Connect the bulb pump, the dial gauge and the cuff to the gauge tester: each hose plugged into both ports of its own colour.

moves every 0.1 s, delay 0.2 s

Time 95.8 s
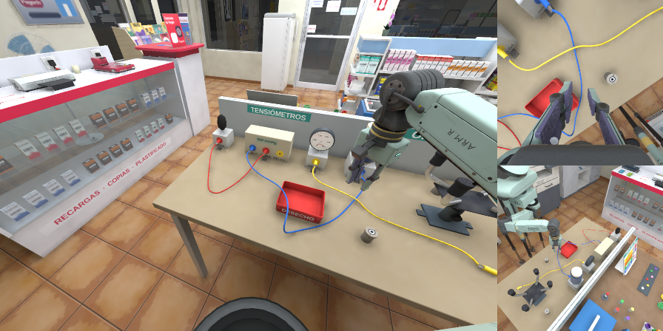C540 R580588336504600502540501408026e585548247

R543500457499525501500
R545504460499525501500
R547506463499525500500
R549510468499525500500
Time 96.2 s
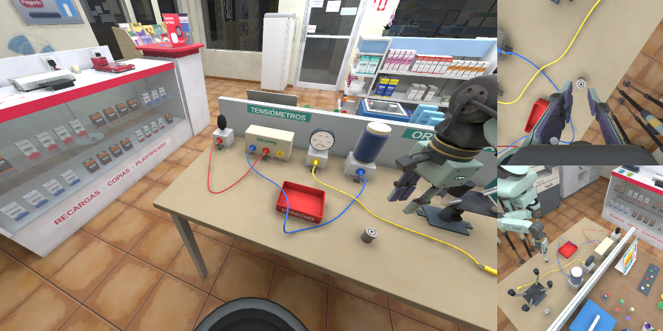C540 R597586315503600501503501400026e583548229

R551514471500525500500
R553518476500526500500
R554522480500525500500
R553527487500523500500
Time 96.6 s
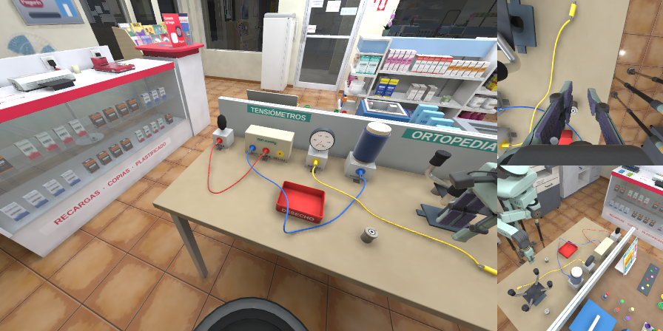C540 R618590301501600499466500406026e582550221

R551529493500519499500
R547531498500511499500
R539528502500503499500
R531524504
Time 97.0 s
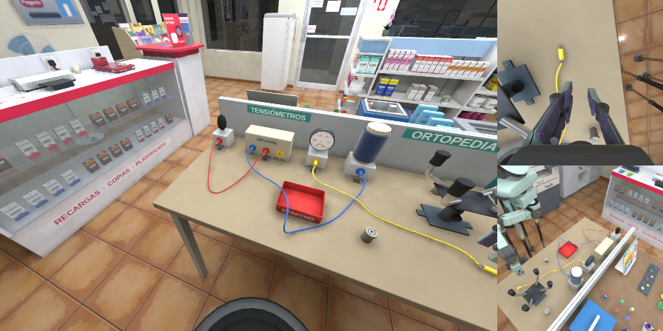C540 R641601294500600499436499423026e585556226

R521517505
R512510505
R506504504
R502501502
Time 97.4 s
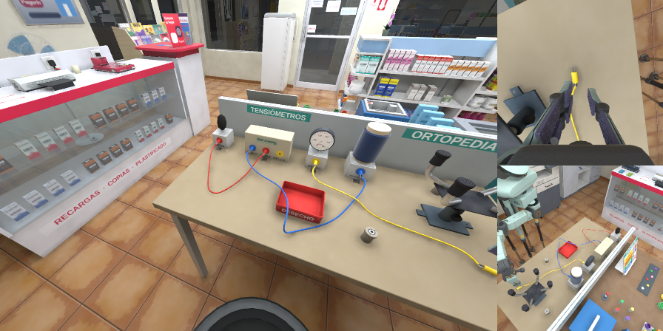C540 R655611295500600499433499425026e589562235

R500501500500500499500
hold
R500500500
hold
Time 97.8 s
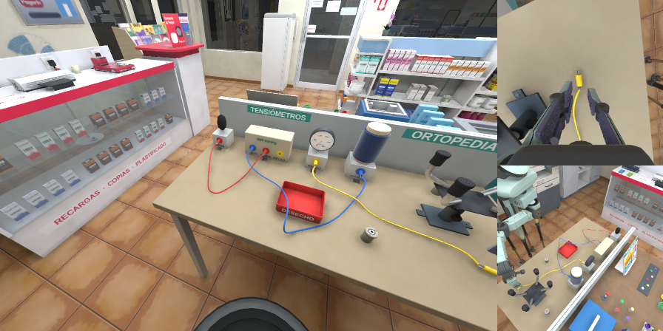C540 R656612295501600499434500425026e589563236

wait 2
R500505500
R500511501500501500500
R500518502
R500523502500502500500
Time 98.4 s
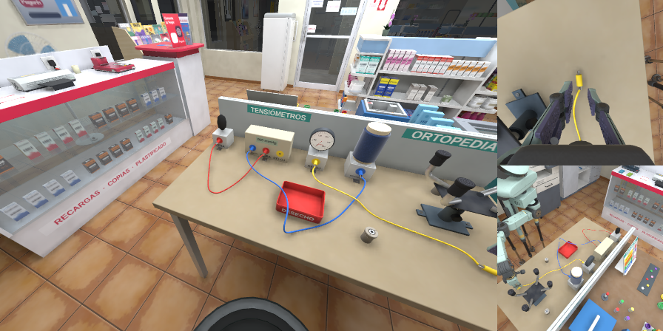C540 R656614295501600499434500425026e589564236

R500522501
R500517500
R500510500
R500505500500500500474
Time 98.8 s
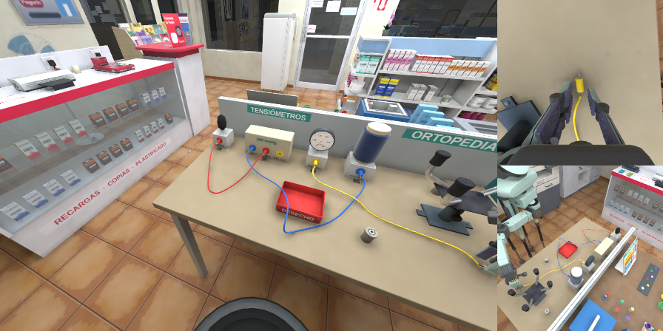C540 R656622296501600499432500427026e590568235

R500502501
hold
R499500501
hold
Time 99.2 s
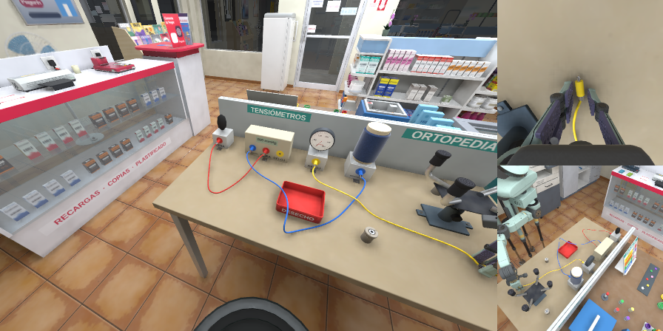C540 R656625296501600499432500427023e590569235

R500498500
R500495500
R500491500
R500488500
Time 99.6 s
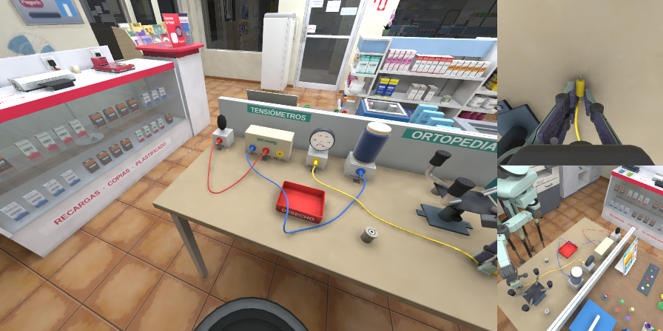C540 R656624296501600499432500427013e590569235

R500488500
R500490500
R500495500
R500498500
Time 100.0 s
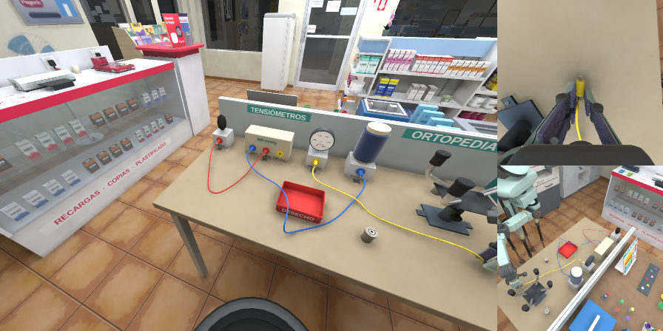C540 R656620296501600499432500427012e590566236

hold
hold
R497493500
R493483499
R487468499
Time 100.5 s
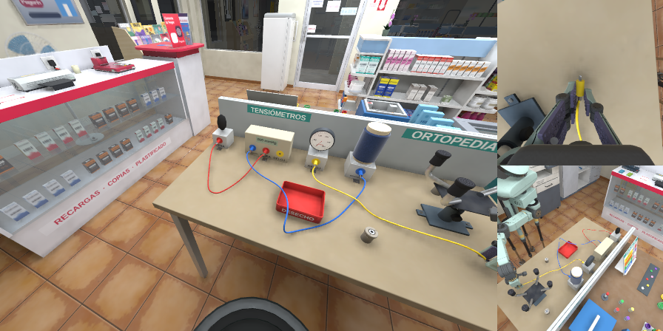C540 R656618296501600499432500427012e589565236

R481456500
R476447501
R473444504
R469445509
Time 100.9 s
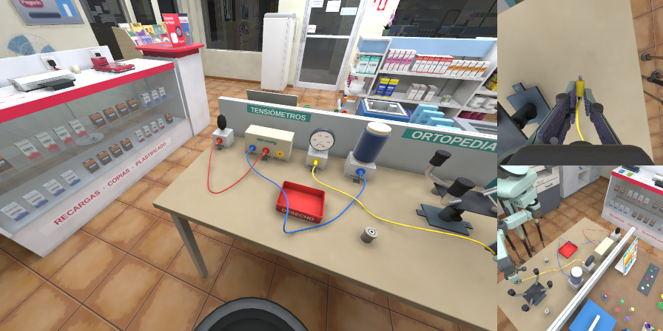C540 R649603296501600499432500427012e587556232

R466447513
R464452519e495483510
R461458525e499492515
R457466532e500495519
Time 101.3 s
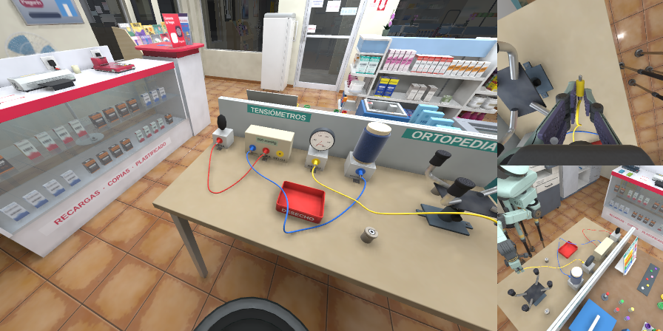C540 R638582300502600499432500427012e583547232

R455475537e501498523
R453485542e501499527
R454495543
R454503545
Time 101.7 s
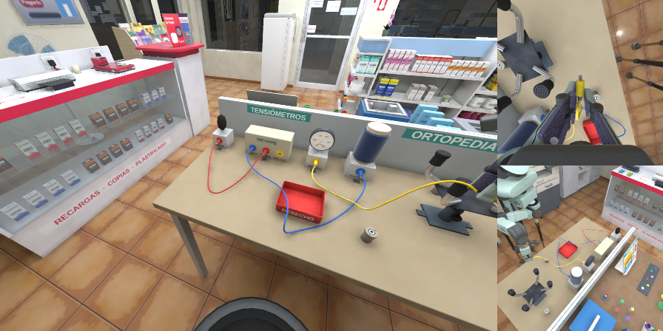C540 R617566315501600499432500427012e583544242

R456508545501497500500
R458513544501486500500
R461516541501475501500
R462519539500466501500
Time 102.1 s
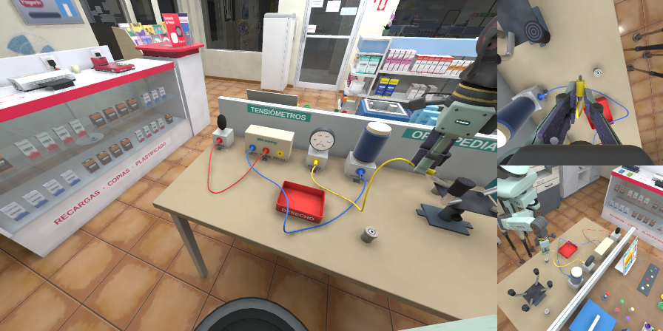C540 R600567332501600499433500426012e583543252

R463521538500462501500
R464522538501460501500e495503528
R465523537501460501500e493502528
R466523535501460500500
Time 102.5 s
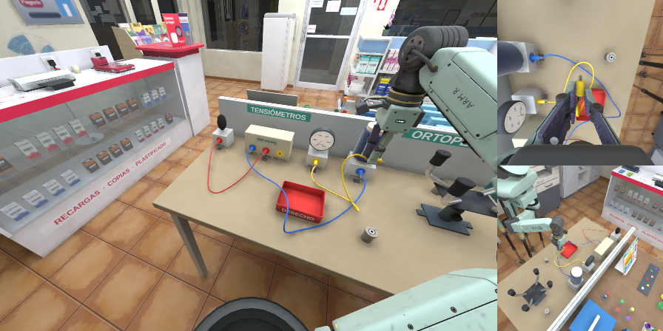C540 R583575349501600499473499404012e583548266

R465525535500460500500
R465525535500460500500
R466526534501461501500
R466527534501460501500e486506530
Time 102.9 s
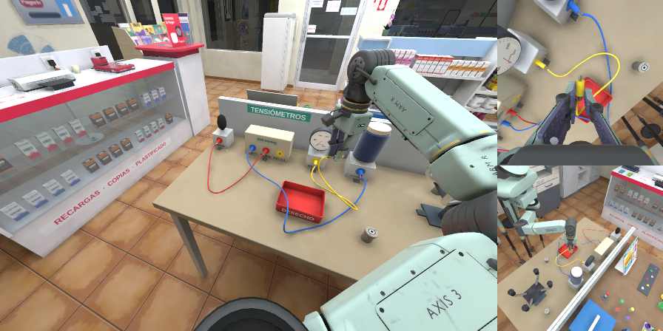C540 R568585365501600500533499406012e580551280

R466527534500462500500e483503529
R465527534501466500500
R464531536501471500500
R465531534501483500500
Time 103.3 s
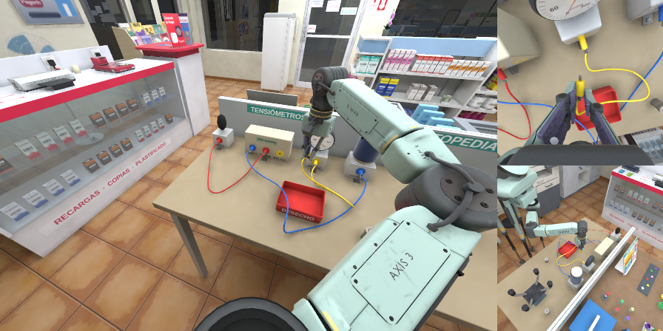C540 R553597380500600500580500440012e573555294

R467528532
R473523526
R480517519
R488510511
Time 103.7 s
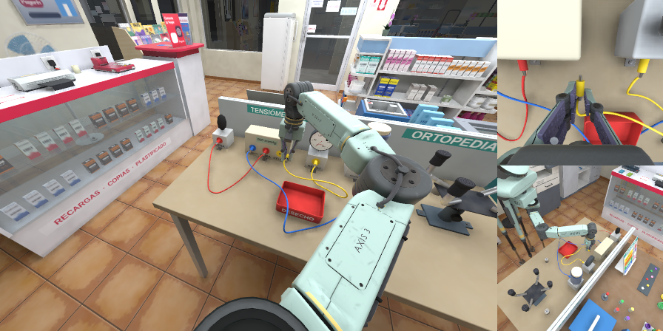C540 R538610394500600500594500465012e564562309

R495505506
hold
hold
hold
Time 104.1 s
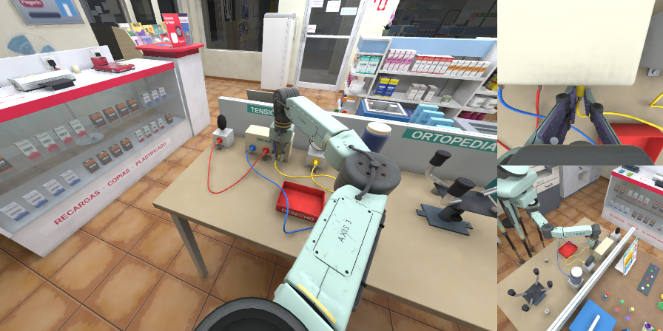C540 R532615400500600500593500464012e559565314

R500500500
hold
hold
hold
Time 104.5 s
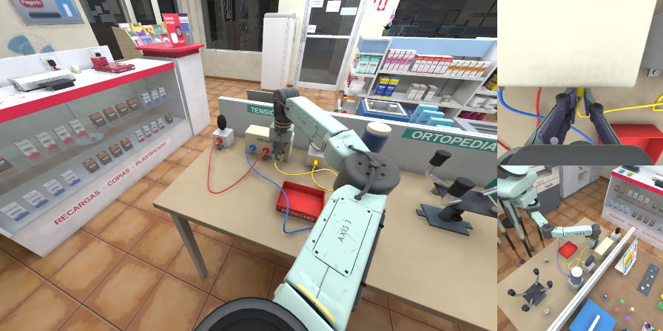C540 R532615400500600501593500464012e559565314

hold
R501500503499499500500
R501500506499498500500
R502500507
R503500507
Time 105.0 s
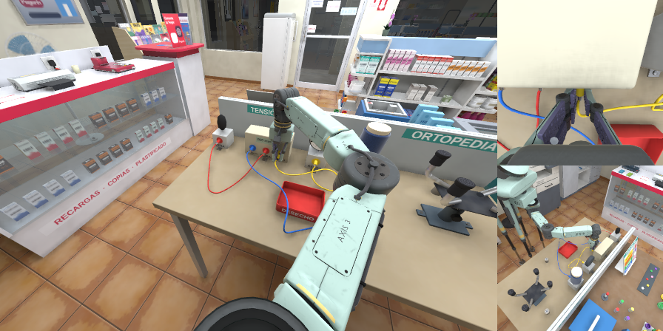C540 R532615401500600500593500464012e558565315

R504500510501500499500
R505500513502500499500
R506500515504500499500
R506501515
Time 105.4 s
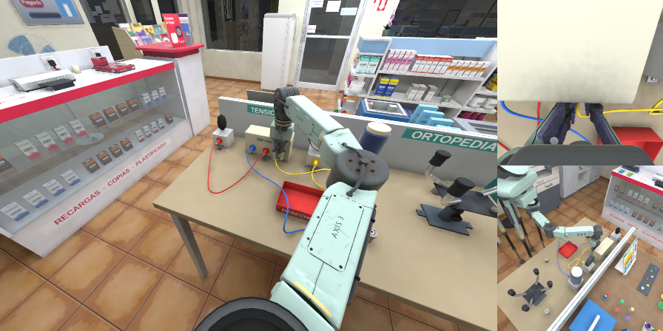C540 R533615403500600499594500466012e555565317

R505501513
hold
R503500507
R502500504503500499500
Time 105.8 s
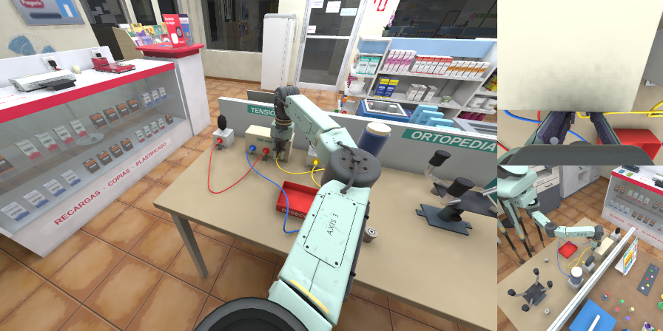C540 R534615405500600498594499466012e553566319

R500500501
R500500499501500500500
R500500499
R500500499
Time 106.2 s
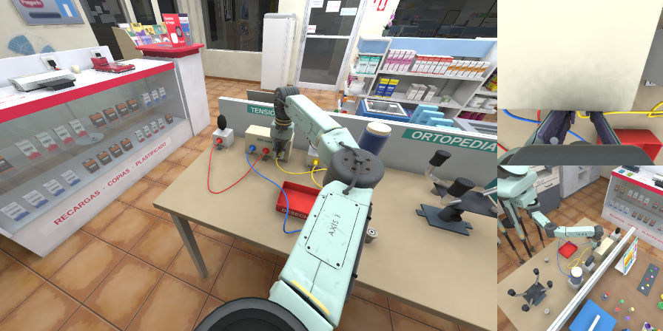C540 R533615405500600499594500466012e554565318

hold
hold
R500500499500500500514
hold
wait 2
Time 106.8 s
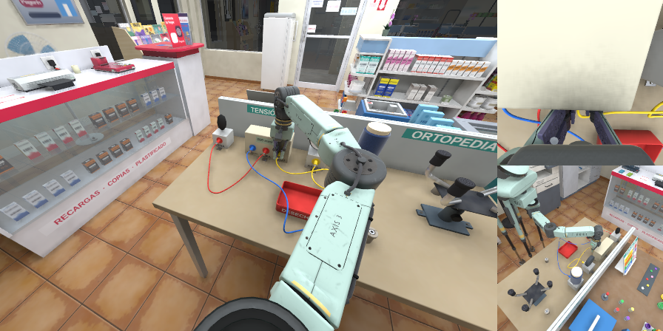C540 R533615404500600500594500466013e555565317

hold
hold
R499497498
R498492496
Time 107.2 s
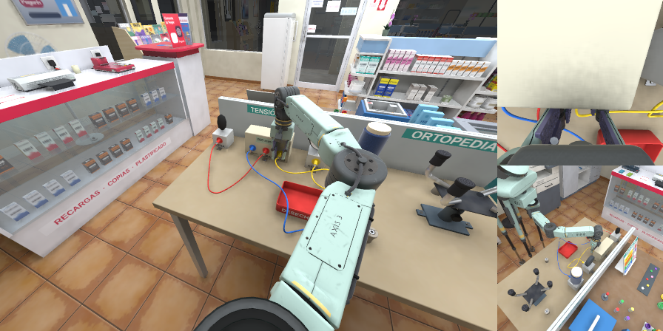C540 R533615404500600500594500466026e555565317

R496483490500500500538
R493474482
R489468473
R486465465
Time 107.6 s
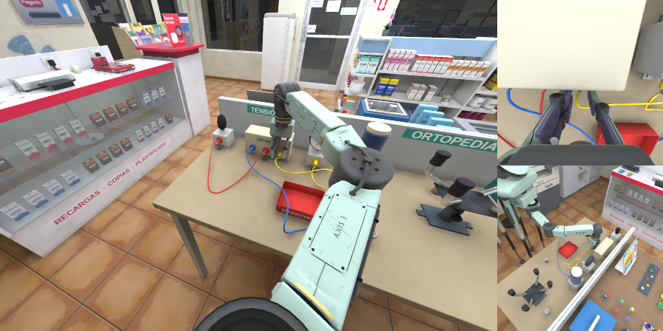C540 R532610401500600500594500466028e556563316

R486466463
R487469466
R489474472
R492481480
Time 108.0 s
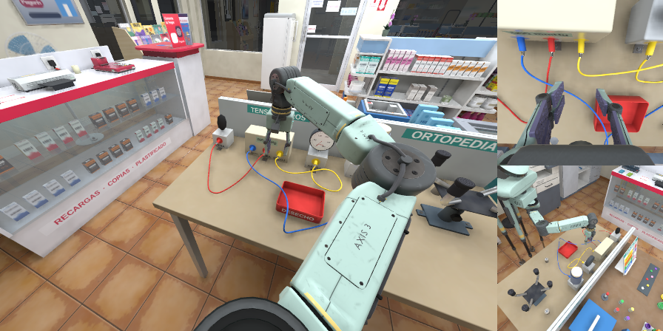C540 R526594385501600501594500466064e564554305

R495487488
R497493494
hold
R499500499
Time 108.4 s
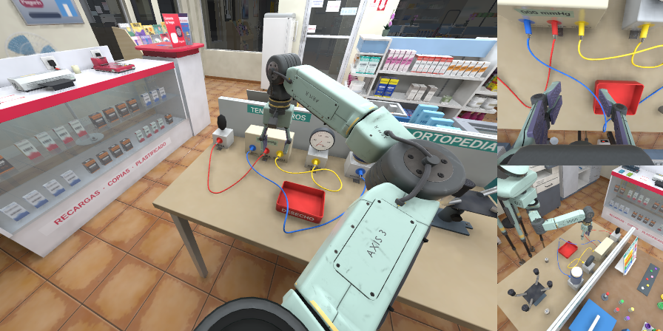C540 R523588379500600500594500466064e565550302

hold
R500500500
hold
hold
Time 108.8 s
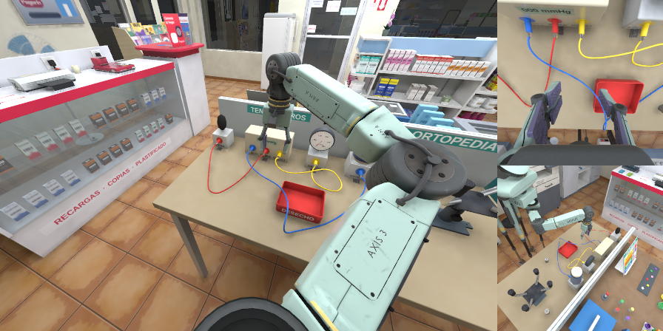C540 R523588379500600500594500466064e565550302

hold
hold
hold
hold
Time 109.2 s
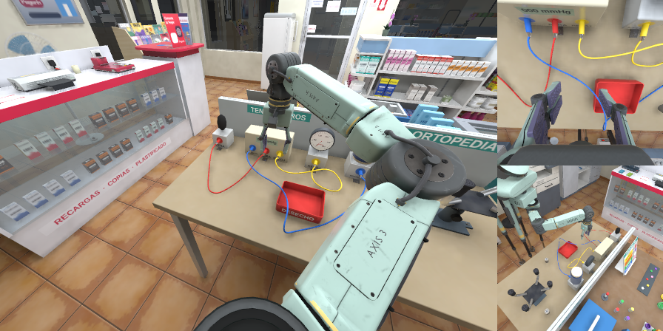C540 R523588379500600500594500466064e565550302

hold
hold
